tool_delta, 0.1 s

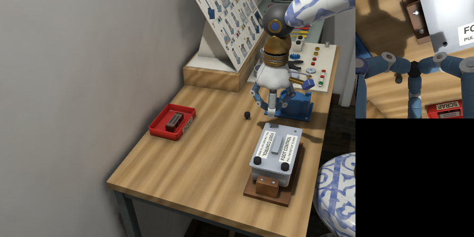R 198 543 746, -1 100 1, -96 -1 -28, 12, tips 0 -14 132, 12 7 132, -12 7 132. Base. Camera 638, -6 59 81, 100 10 0

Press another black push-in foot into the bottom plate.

R549485490501501513488t500514488i480488481m520488481 B500500500
